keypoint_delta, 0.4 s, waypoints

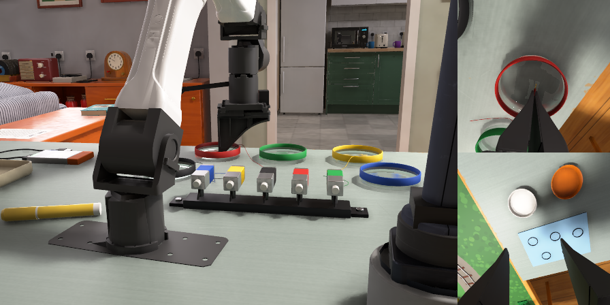R 561 98 590, 1 100 3, -95 0 32, 75. L -18 200 839, -1 100 0, 1 0 100, 2. Camera 217, -1 24 97, 100 2 0

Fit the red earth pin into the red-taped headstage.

L517459481492499496498499506
